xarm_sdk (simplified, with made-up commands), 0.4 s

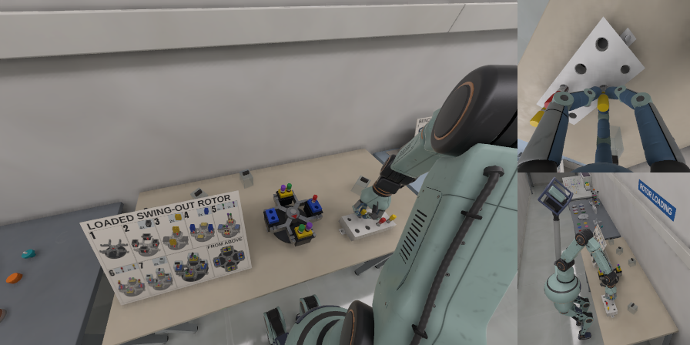R 282 -308 67, 0 -1 -100, 97 24 0, 8, tips 0 -12 146, 10 6 146, -11 6 146. Base. Camera 51 188 683, 66 -18 -73, -27 -96 0
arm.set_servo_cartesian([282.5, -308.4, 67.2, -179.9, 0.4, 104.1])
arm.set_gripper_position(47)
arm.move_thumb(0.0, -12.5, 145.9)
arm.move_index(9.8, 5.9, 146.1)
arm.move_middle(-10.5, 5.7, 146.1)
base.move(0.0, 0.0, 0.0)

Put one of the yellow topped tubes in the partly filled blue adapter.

arm.set_servo_cartesian([282.7, -307.9, 86.9, -179.9, 0.4, 104.1])
arm.set_gripper_position(0)
arm.move_thumb(0.0, -9.0, 144.4)
arm.move_index(4.3, 2.3, 143.6)
arm.move_middle(-5.0, 3.3, 143.6)
base.move(0.0, 0.1, 0.0)
